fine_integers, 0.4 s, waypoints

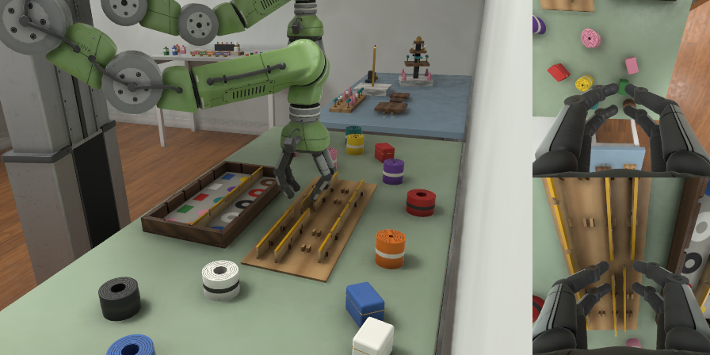R 429 -51 60, -1 0 -100, -97 24 1, 32, tips 19 -24 146, 18 24 146, -18 24 146, -18 -23 146. L 400 350 232, -1 0 -100, -97 24 0, 8, tips 18 12 146, 18 -12 146, -18 -12 147, -18 12 147. Base. Camera 495 -905 439, -16 91 -38, 99 15 -3
42869,-5146,6047,19307,-24752,-110,3209,1874,-2422,14619,1842,2387,14640,-1842,2373,14626,-1842,-2345,14611,40042,34955,23246,19279,-24735,-32,762,1842,1194,14649,1842,-1168,14617,-1842,-1214,14658,-1842,1212,14658,0,0,0

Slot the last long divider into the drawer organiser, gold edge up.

51189,-7420,6049,19112,-24926,-78,3263,1878,-2431,14618,1842,2375,14646,-1842,2439,14593,-1842,-2356,14606,40029,34956,23240,19275,-24728,-35,809,1842,1191,14654,1842,-1202,14629,-1842,-1237,14649,-1842,1235,14650,16,-2,0
